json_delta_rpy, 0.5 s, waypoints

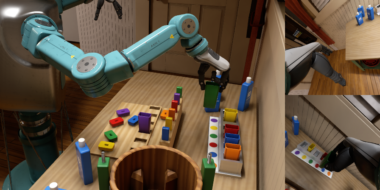R 609 -507 228, 4 10 -99, 87 -50 -1, 24, tips 15 19 124, 15 71 126, 7 45 63. L 398 173 304, 0 0 -100, -100 0 0, 96, tips 15 12 123, 21 -106 124, 4 -106 125. Base. Camera 184 -1203 628, 24 84 -48, 96 -27 0

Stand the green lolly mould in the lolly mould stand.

{"right": {"position": {"x": 90.6, "y": -0.3, "z": -53.1}, "rotation": {"roll": -0.8, "pitch": -0.6, "yaw": -0.1}, "grip": 0.09, "thumb": {"thumb_x": 1.0, "thumb_y": 15.7, "thumb_z": -2.9}, "index": {"index_x": 2.0, "index_y": -15.0, "index_z": -3.2}, "middle": {"middle_x": 0.0, "middle_y": 0.0, "middle_z": -0.1}}, "left": {"position": {"x": -0.2, "y": 0.1, "z": 0.0}, "rotation": {"roll": 0.0, "pitch": 0.1, "yaw": 0.0}}}
